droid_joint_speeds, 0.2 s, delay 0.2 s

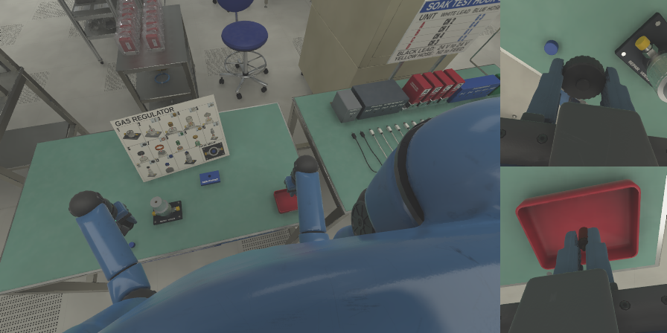R joints 24 -11 105 0 -94 -14, 342 -329 71, 0 0 -100, -17 -99 0, 11. L joints 15 4 98 0 -102 6, 450 315 120, 0 1 -100, 35 -94 -1, 42. Torso joints 828. Base. Camera 91 -25 916, 45 -19 -87, -39 -92 0

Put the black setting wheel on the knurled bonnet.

[0.00, 0.00, 0.00, 0.00, 0.00, 0.00, 1.00, -0.41, 0.13, 0.19, 0.01, -0.30, 1.09, 0.65, 0.000, 0.000, 0.000, 0.00]
